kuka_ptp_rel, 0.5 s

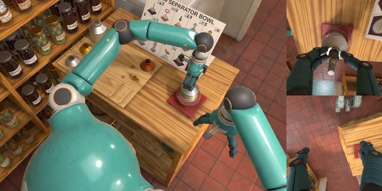R joints 150 82 -85 116 127 -100 -21, 386 -195 1075, 0 0 -100, 0 100 0, 126, tips 0 -75 146, 12 74 147, -12 74 147. L joints 130 45 -85 76 -69 90 70, 562 46 947, -6 -6 -100, 98 21 -7, 28, tips 0 23 145, 12 -23 147, -12 -21 147. Torso joints 370. Base. Camera 16 -271 1814, 34 40 -85, 77 -64 0

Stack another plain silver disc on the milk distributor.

L: PTP_REL {A1 3.07, A2 0.80, A3 1.44, A4 -1.97, A5 1.87, A6 4.21, A7 -0.95}
L: GRIP(47.4)
L: SET_thumb({thumb_x 0.0, thumb_y 15.0, thumb_z 1.5})
L: SET_index({index_x 0.0, index_y -12.7, index_z 1.2})
L: SET_middle({middle_x 0.0, middle_y -15.1, middle_z 1.4})
